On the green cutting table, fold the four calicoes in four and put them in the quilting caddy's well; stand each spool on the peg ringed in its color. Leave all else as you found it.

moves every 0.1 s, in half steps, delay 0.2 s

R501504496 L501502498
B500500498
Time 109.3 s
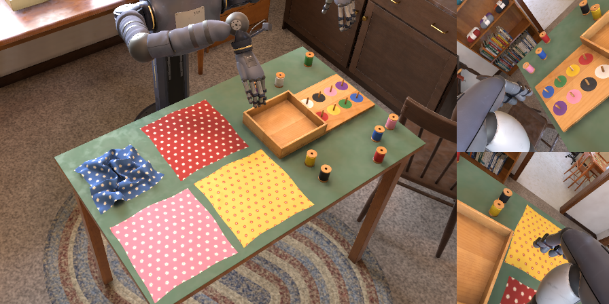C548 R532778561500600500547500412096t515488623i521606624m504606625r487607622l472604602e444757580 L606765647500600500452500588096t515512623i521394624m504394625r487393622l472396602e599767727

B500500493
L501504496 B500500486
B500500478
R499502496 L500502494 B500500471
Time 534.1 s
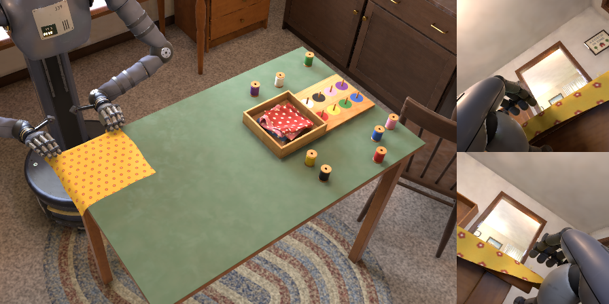C548 R371828528566534433523406476058t515511624i521584626m504584625r487585622l473586610e268797544 L413829558544534417484594530059t515489624i521416625m504414625r487415622l473417611e449817655

R500494500t500503500r500496500l500497500 L500494500m500505500r500505500
R500494500t501508499i500494499m500496499r500494500l500495500 L500494500t500496500i500505500m500505500r500505500l499505498
R500494500t500504500i500495500m500495500l500496500 L500494500t500498500i500501500m500501500
R500494500t500504500i500495500r500495500l500496500 L500494500t500492499i500504500m500502500r500505500l500504500
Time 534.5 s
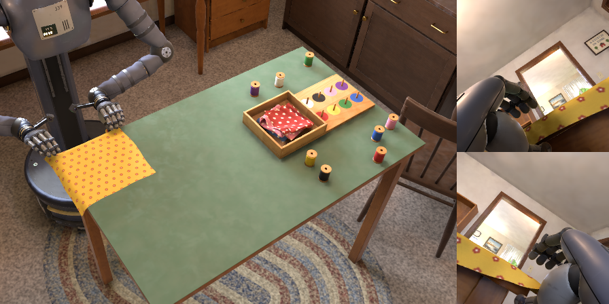C548 R371826528566534433524406476052t515514624i521581626m504581625r487581622l472584610e267796544 L413827558544534417484594530050t515486624i521421625m504420625r487420622l473420610e449817655

R500494500i500496500m500496500l500496500 L500494500t500496500i500504500m500505500
R500494500t500503500i500495500m500495500r500495500 L500494500t500496500r500505500l500505500
R500494500t500504500i500496500l500496500 L500494500t500497500i500504500m500505500
R500494500t500504500i500496500m500496500r500495500l500496500 L500494500t500497500i500504500m500505500r500505500l500505500
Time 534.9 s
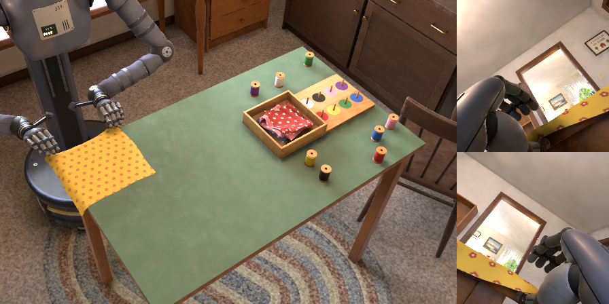C548 R371825528566534433523406476042t515519624i521575625m504576625r487575622l472578609e266795544 L413825559544534417484594530042t515481624i521424625m504423625r487425622l472423609e450817655

R500494500t500504500i500496500m500496500l500496500 L500494500t500497500i500504500m500505500
R500494500t500504500i500495500m500496500r500496500l500495500 L500494500t500497500i500504500m500505500r500505500l500504500
R500494500t500504500m500496500l500496500 L500494500t500497500i500504500m500504500l500503500
R500494500t500504500i500495500m500496500r500495500l500495500 L500494500t499496500i500504500m500505500r500505500l500505500
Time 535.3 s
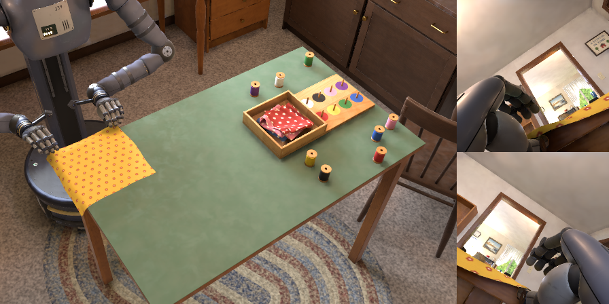C548 R370823529566534433524406476032t515523624i521570625m504571625r487570622l472573609e266794544 L412823559544534417484594530032t515477624i521430625m504430625r487430622l472428609e450817656

R500494500t500504500m500496500l500496500 L500494500i500504500
R503498499t500504500i500495500m500496500r500495500l500495500 L503496499t500496500i500504500m500505500r500505500l500505500
R504500495t500504500m500496500 L504500495t500496500i500504500
R504504493t499504500i500495500m500496500r500495500l500495500 L504506493t500496500i500504500m500505500r500505499l500505500
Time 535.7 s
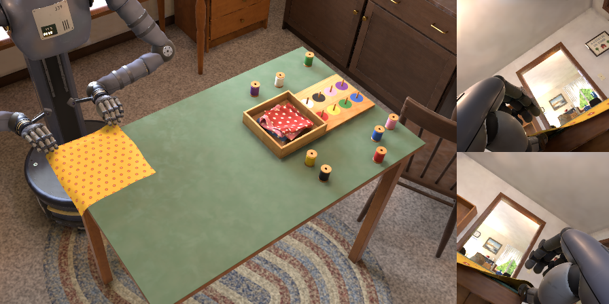C548 R370820529566534433523406476021t515528624i521564625m504565625r487564622l472566609e265793544 L412821560544534417484594530022t515473624i521435625m504436625r487436622l472434609e450817656

R504508493t499504500m500496500 L504508493t500496500i500504500
R504510495t500505500i500495500m500495500r500494499l500494500 L504510495t500496500i500504500m500505500r500506500l500505500
R503510499t500505500i500495500m500495500r500494499l500494500 L503510499t500496500i500504500m500505500l500505500
R500508500t500505500i500495500m500495500r500494500l501494500 L500510500t500496500i500505500m500505500r500505500l501505500
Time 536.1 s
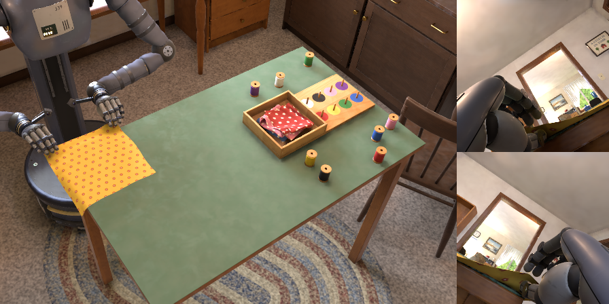C548 R370821528566534433523406476011t515533624i521559625m504560625r487559622l472561609e265793544 L413821559544534417484594530012t515468624i521440625m504442625r487442621l472439609e451816656

R500506500t500505500i500494500m500495500r500495500l501494500 Lt500496500i500505500m500505500r500506500l501505500
Rt500505500i500494499m500495500r500495500l500494500 Lt500496500i500505500m500505500r500506500l500505500
Rt500505500i500494498m500495500r500495500 Lt500496500i500505500m500506500r500505500l500505500
Rt500507499m500495500 Lt500496500i500505499l500504500
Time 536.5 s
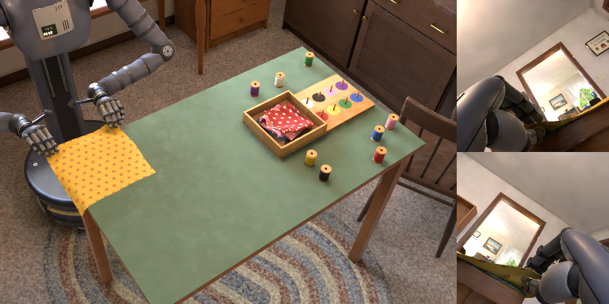C548 R370822528566534433523406476000t515539625i521553626m504554625r487552622l472554610e265794544 L413822559544534417484594530002t515463624i521445625m504447626r487448622l473445609e450817656

Rt501506499i500497499m500500499 Lt500495500i500506498
Rt502513495i499493497m500498498 Lt500493499
Rt502521492i498488496m500495497 Lt500493498i500504499m500503499
Rt503524489i498486494m500494497 Lt501485494i499509497m500505497
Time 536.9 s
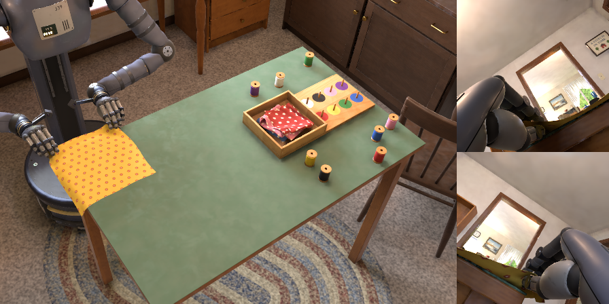C548 R370822528566534433523406476000t514540625i521552626m504550626r487547622l472549610e265794544 L413822559544534417484594530000t515462625i521449626m504452626r487453622l472451609e450817656

Rt503523490 Lt502477491i498513495m501507496
Lt503476490i498514494m501507496
hold
hold
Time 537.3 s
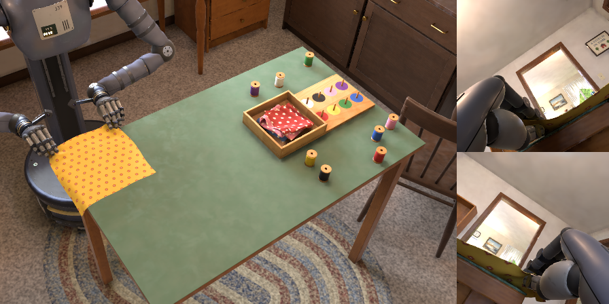C548 R370822528566534433523406476000t514542625i520551626m503550625r487547622l472549610e265794544 L413822559544534417484594530000t515461625i521449626m503453626r487453622l472451609e450817656

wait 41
R503502499501500503500 L503502499
R503498497506500506500 L503498497507500504500
R504494493513500511500 L504492493516500510500e510494501
R505490491517500512500 L505488491520502511500
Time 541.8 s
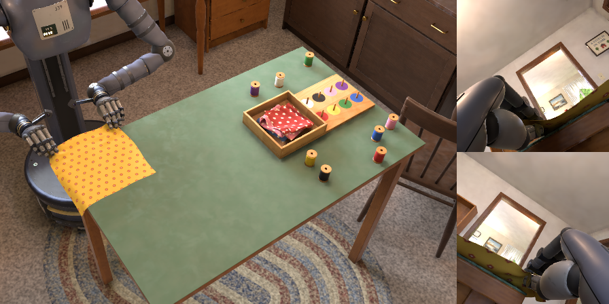C548 R370822528566534433524406475000t513542625i519552626m503550625r487547622l472549610e265794544 L413822559544534417484594530000t514460625i520449626m503453626r487453622l472451609e450817656

R507486492519500513500 L507486492520502511500
R508484488518500515500 L508484490520500511500
R511482487518500515500 L509482486519500513500
R512478485516500514500 L510480484517500512500
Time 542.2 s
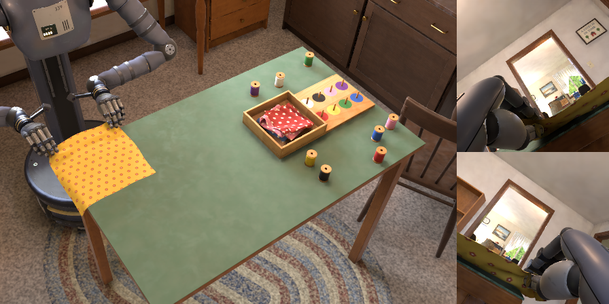C548 R371819527562547437531412465000t513543624i519552626m503550625r487547622l472549610e263789542 L414820558541548422477588542000t514460625i520448626m503453626r487453622l472451609e453815655

R515476482516500514500 L512478483518502510500
R515478480518500515500e497464484 L515476480520502511500
R516480478519500513500 L518476479519500513500
R519480477517500512500 L517478476519500513500
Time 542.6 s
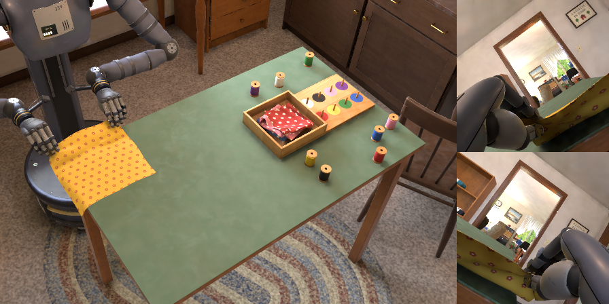C548 R373815524557561444540421454000t513543624i519552626m503550625r487547622l472549610e262784540 L415815555536561429470579553000t514460625i520448626m503453626r487453622l472451609e455813653

R519480475516500514500 L517482476520502511500e510480470
R519482475518500515500 L517482474518502510500e513478468
R520484473518500515500 L520482473518500510500
R520486471517500512500 L522484474519500513500
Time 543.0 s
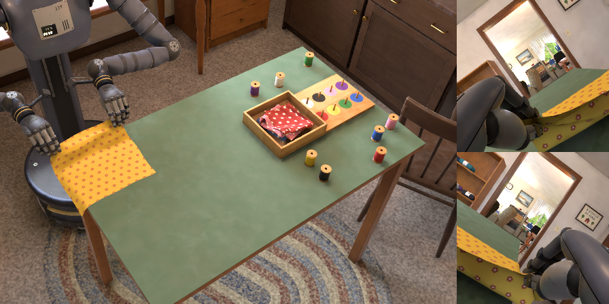C548 R376811521551571452547430446000t513543624i519552626m503551625r487547622l472549610e264779536 L418811552530572437464570562000t514460625i520448626m503453626r487453622l472451609e457809647

R521488469517500512500i500485494 L520486473519500513500
R523490470518500515500 L520490471520500511500
R523490470518500515500 L521490469520500511500
R521494469519500513500 L523492470517502512500
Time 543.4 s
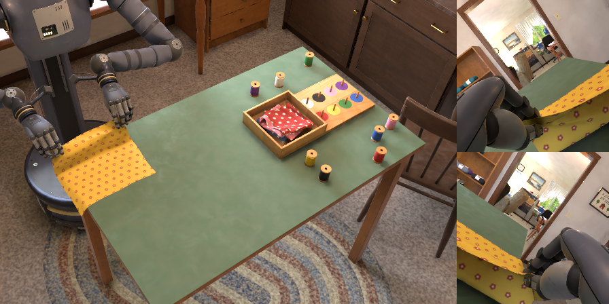C548 R380807515542582463554444437000t514543624i519552626m503551625r487547622l472549610e268776532 L422807546522583449458556572000t514459625i520448626m503452626r487453622l472451609e459804641

R523496470517500512500 L523494470517502512500e508474475
R524496468516500514500 L523496470520500511500e507472473
R524498468518500515500 L524498468520500511500
R524500466519500513500 L522500467517502512500
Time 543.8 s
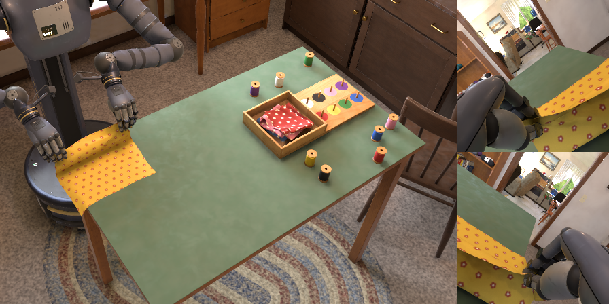C548 R384805510535590473558457431000t514543624i520552626m503551625r487547622l472549610e274773528 L426805542515590459455543578000t514459624i520448626m503452626r487453622l472451609e461800635

R524502466517500512500 L521502469517502512500
R524504468516500514500 L523504470519500513500
R524506468516500514500e530480485 L523506470520500511500
R524510468516500514500 L521508469518500510500
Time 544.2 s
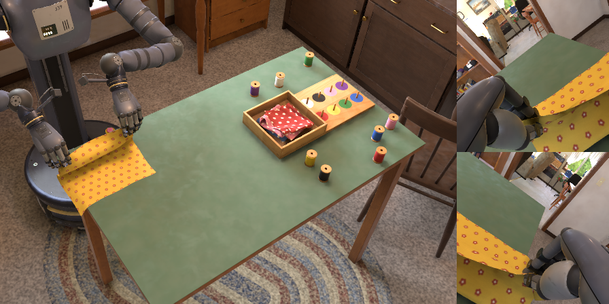C548 R388805504526595485562472427000t514543624i520552626m503551625r487547622l472549610e282771524 L430805536507596471453528583000t514459624i520448626m503452626r487453622l472451609e461795630

R522510467517500512500 L523510470517500512500
R523512470519500513500 L523512470519502513500
R523514470518500515500 L521514469520502511500
R523516470516500514500 L520516471518500510500
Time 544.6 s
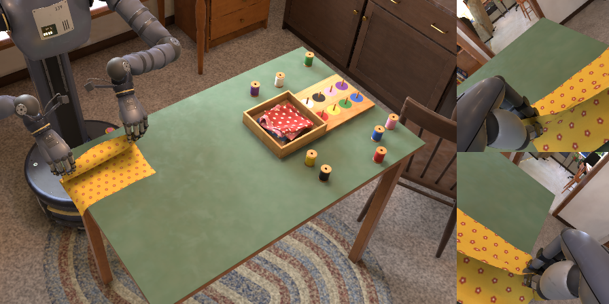C548 R393806497514599499564490424000t514544624i520552626m503551625r487547622l472549610e291768521 L434806530497599487451510586000t514459624i520448626m503452626r487453622l472451609e459791623

R521518469517500512500 L520520473518500510500
R520520471517502512500 L520520473517500512500
R520522473516500514500 L518522472519500513500
R519524475516500514500 L519524475520500511500
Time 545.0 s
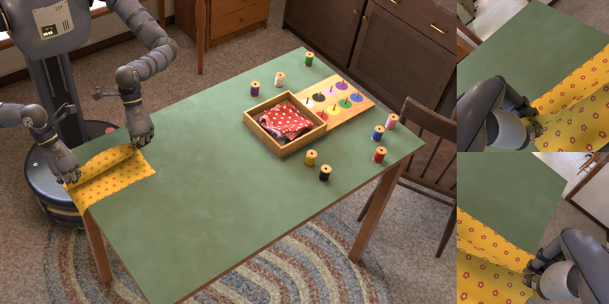C548 R397809492504599512565506424000t514544624i520552626m503551625r487547622l472549610e302768519 L438809525489599500451494587000t514459624i520448626m503452626r487453622l472451609e457787617

R519524475516500514500 L519526475518502510500
R519526475516500514500 L517526476518502510500
R517526476516500514500 L514526477518500510500
R515526480515500512500 L514524477516500510500
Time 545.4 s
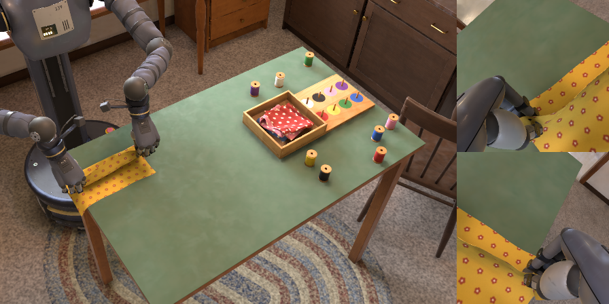C548 R400813488496597523563520425000t514544624i520552626m503551625r487547622l472549610e313768518 L441812521481597513453480586000t514459624i520448626m503452626r487453622l472451609e452783610

R512524483513500511500 L513524481514500509500
R511520487 L512520485509500505500
R508516488 L508518488
R506514489 L506514489
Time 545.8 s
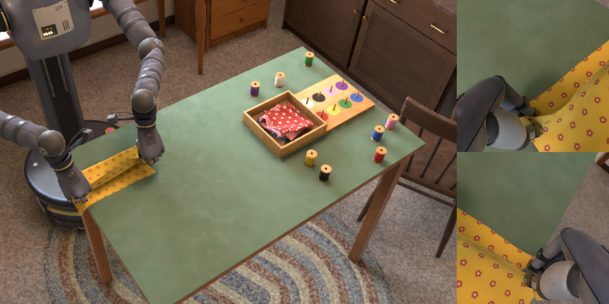C548 R403817485487593534561535429000t514544624i520552626m503551625r487547622l472549610e325768520 L444817518474593525456466583000t514459624i520447626m503452626r487453622l472451609e446778603

R505514491 L505514491
R506510494
hold
hold
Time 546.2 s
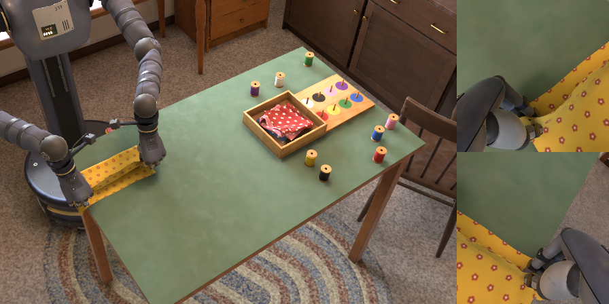C548 R403820483485592536560537429000t514544624i520552626m503551625r487547622l472549610e328768520 L444820516472592527456463582000t514459624i520447626m503452626r487453622l472451609e445777601

hold
hold
hold
hold
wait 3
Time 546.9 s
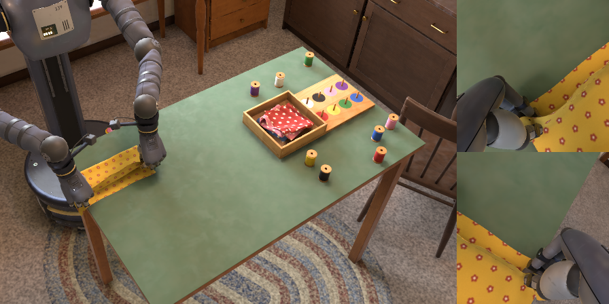C548 R404821483485592536560537429000t514544624i520552626m503551625r487547622l472549610e328768520 L445820516472592527456463582000t514459624i520447626m503452626r487453622l472451609e445777601

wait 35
Rt504518492i500487495m501495497r500501500l500501500 Lt503480492i500514495m501505496r500499500l500499500
Rt503506497i501497498m501502499r500507500l498507501 Lt502492496i501503498m501497498r500492501l499493501
Rt502490500i501509500m501511500r499515501l499515500 Lt501508499i500495498m500486499r500485500l499487501
Rt501483500i500513500r500517500l501516500 Lt501514500i500487499m500483499r500484500l500485500
Rt501482501i500516500m500513500l501511499 Lt501515501i500484499m500485500r500489500l501488499
Rt500490500i500507499m500507500r501507499l501506499 Lt500509501i500489500m500493500r500494500l500492499
Rt500497500 Li500497500l500496500
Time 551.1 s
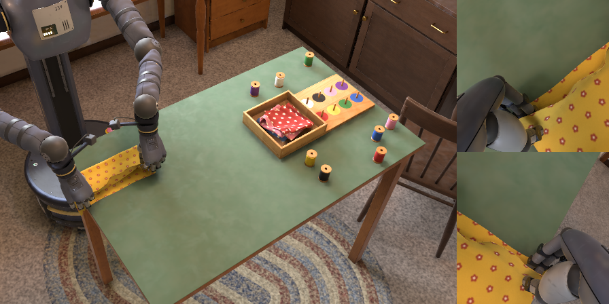C548 R404821483485592536560537429008t515537624i521560626m504560625r487560622l471562610e328768520 L445820516472592527456463582007t515464623i521444625m504440625r487439622l472439610e445777601

hold
Lt500499500
Lt500499500
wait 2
R504502495 L504504493
R504500493499500497500 L505502491498500499500
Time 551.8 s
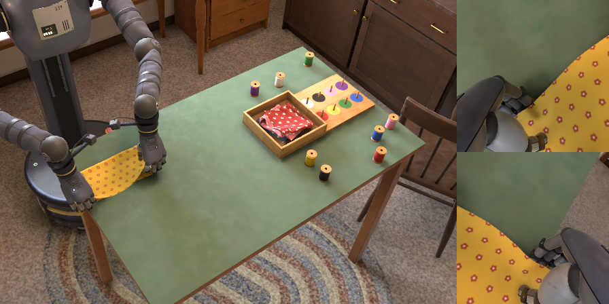C548 R404821483485592536560537429025t515527624i521567625m504566625r488567621l472568609e328768520 L445820516472592527456463582024t515473624i521434625m504433625r487434622l472431610e445777601

R508498490497500497500 L506498487494500498500
R509498486495500496500 L510496484493500496500
R514496484491500495500 L512496483493500496500
R515492482490500492500 L513494481491500495500
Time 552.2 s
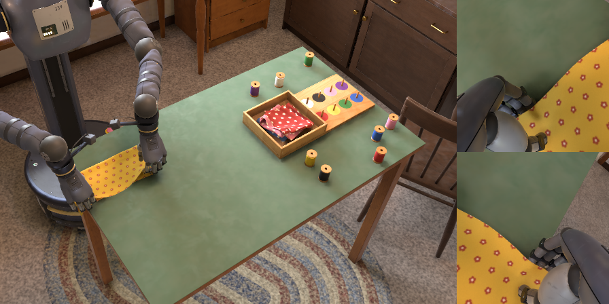C548 R404820482486593535560536429025t515527624i521567625m504566625r488567621l472568609e328768520 L445820516473593525456465583024t515473624i521434625m504433625r487434622l472431610e445777601

R513490481490500492500 L513490481490500492500
R513486481490500492500 L513486481488500492500
R512484483488500492500e467486491 L513484481488500492500
R512480483488500492500 L510480484488500492500
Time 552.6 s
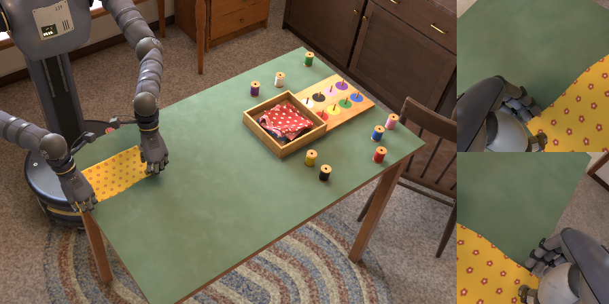C548 R406818479491595528562528427025t515527624i521567625m504567625r488567621l472568609e327768520 L447818513478596519454472584024t515473624i521434625m504433625r487434622l472431610e446777602

R509480486490498492500t500491500i500509500m500509500r500509500l500510500 L508478488490504492500t500508500i500492500m500492500r500492500l501492500e527498520
R504486493492490493500t500487500i500513500m500513500r500511500l501511500 L506482494493510496500t500509500r500491500l501491500
R502490494492484493500r500511500l501510500 L508484501497516497500t500507500i500493500
R498490493494482494500l500506500 L513482506497520497500
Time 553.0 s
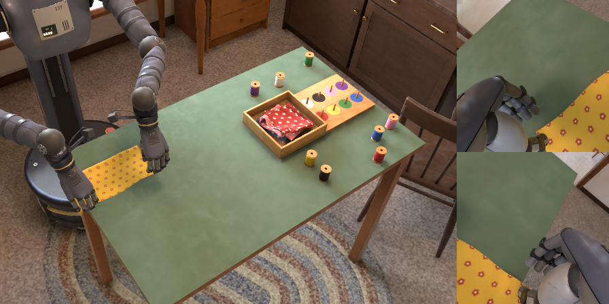C548 R408813477496598520564518425028t515525624i521568625m504569625r488569621l472571609e325766519 L449813510484598511454483587027t515474624i521432625m504432625r487432622l472430610e448776603

R497484490494482494500l500503500 L521478513496520499500
R494482487494482494500 L528480522496518499500
R489484483494482494500 L533482526497518497500
R488486481494482494500 L533484526497520497500
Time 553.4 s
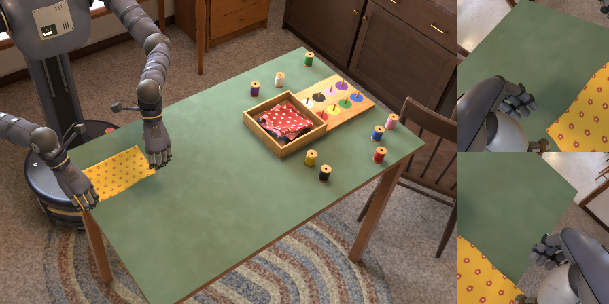C548 R408809475499599514575510434050t515514624i521579625m504579625r488580621l473582609e321766519 L452807513488599510467487593041t515481624i521425625m504425625r487425622l473423610e452776606

R486488478493484496500 L533484526498520499500
R484490478493484496500 L535486529498520499500
R484492478494482494500 L535488529497520497500
R484492478494482494500 L536490529497518497500
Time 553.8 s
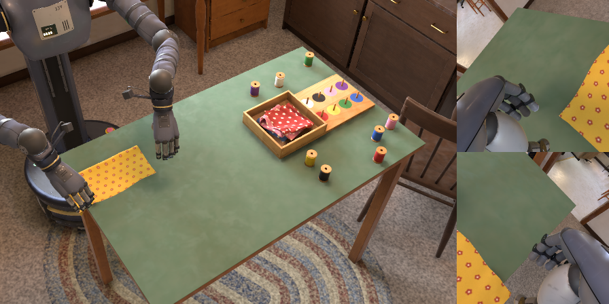C548 R404806472502600509583503444051t515514624i521579625m504579625r488580621l473582609e317766518 L459803520491599509480489597041t515481624i521425625m504425625r487425622l473423610e458776613

R484494478494482494500 L536488529496518499500
R484494478494482494500 L536490529498520499500
R483496475494482494500 L535490529499520497500
R483496475494482494500 L534492531497520497500
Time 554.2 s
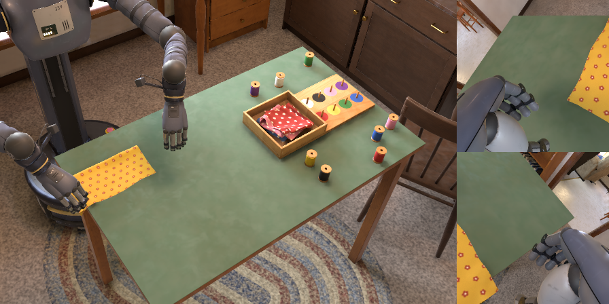C548 R401803468506600504589497455051t515514624i521579625m504579625r488580621l473582609e313766518 L466800527495600507494493600041t515481624i521425625m504425625r487425622l473423610e464777619

R484498478493482496500 L535492529496518499500
R486498478493484496500 L531494526496518499500
R489498482494484494500 L527496520497520497500
R493500485494482494500 L521498513497520497500
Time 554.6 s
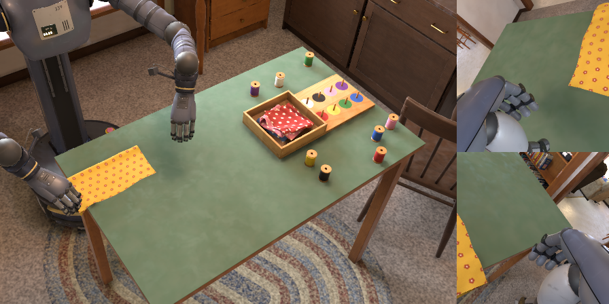C548 R397802464509600501594492467051t515514624i521579625m504579625r488580621l473582609e311767518 L472798533498600505506495600041t515481624i521425625m504425625r487425622l473423610e468776625

R496502488495484496500 L513498506498516499500
L508500503
R502504494
L503504497
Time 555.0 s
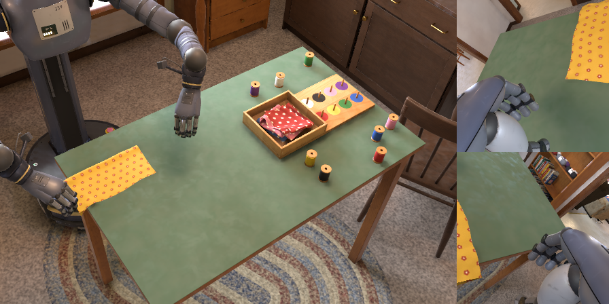C548 R395801462513599498597486479051t515514624i521579625m504579625r488580621l473582609e311768518 L476797537500600503520497598041t515481624i521425625m504425625r487425622l473423610e470776628

hold
hold
hold
R503504492
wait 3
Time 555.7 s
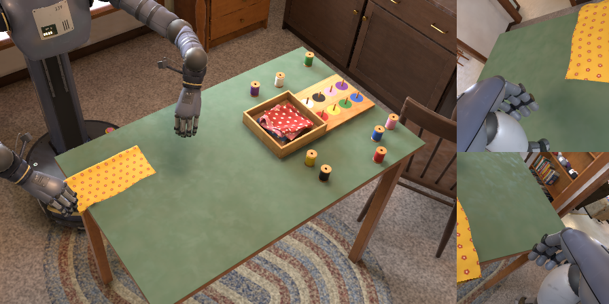C548 R395802462513599498597486479051t515514624i521579625m504579625r488580621l473582609e311768518 L476797537500600503520497598041t515481624i521425625m504425625r487425622l473423610e470776628

hold
R501504496 L503504499 B501500500
R500504500 L499504502 B503500500
R497504501 L499504504 B504500500
R495504502 L499504504 B505500500
R494504506 L496502507 B507500500
